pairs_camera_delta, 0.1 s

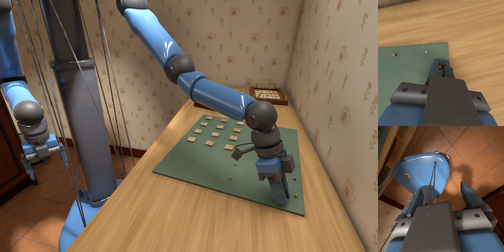R -503 157 755, 0 90 44, -77 28 -57, 94. L 244 184 548, 31 93 19, -61 35 -71, 15. Base. Camera 1233, 0 -90 -44

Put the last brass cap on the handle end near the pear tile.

R: position x=+0 y=+0 z=+0 | L: position x=+0 y=-6 z=-1 grip=-15 | base forward=+0 left=+0 turn_left=+0.0
